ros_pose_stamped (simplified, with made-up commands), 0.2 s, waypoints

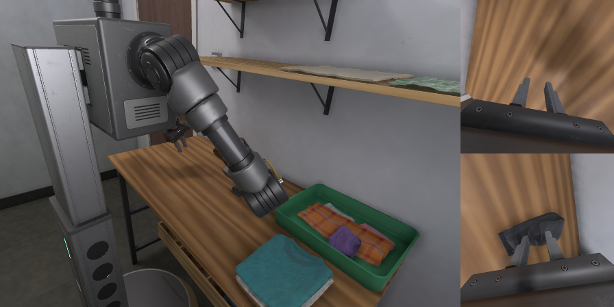R 458 -180 64, 59 1 -81, 80 -12 58, 32. L 397 183 100, 36 0 -93, -92 -18 -36, 30. Base. Camera -249 -751 585, 66 62 -41, 70 -71 5
right_pose: {position: {x: 0.4578, y: -0.1797, z: 0.0637}, orientation: {x: 0.712, y: 0.631, z: 0.233, w: 0.202}}
right_gripper: {position: 0.0322}
left_pose: {position: {x: 0.3973, y: 0.1829, z: 0.1002}, orientation: {x: -0.755, y: 0.629, z: -0.143, w: 0.119}}
left_gripper: {position: 0.0303}
base: {forward: 0.0000, left: 0.0000, turn_left: 0.000}

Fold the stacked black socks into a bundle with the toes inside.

right_pose: {position: {x: 0.4742, y: -0.1889, z: 0.0805}, orientation: {x: 0.735, y: 0.617, z: 0.213, w: 0.184}}
right_gripper: {position: 0.0385}
left_pose: {position: {x: 0.3976, y: 0.1830, z: 0.1003}, orientation: {x: -0.758, y: 0.625, z: -0.143, w: 0.121}}
left_gripper: {position: 0.0293}
base: {forward: 0.0000, left: 0.0000, turn_left: 0.001}
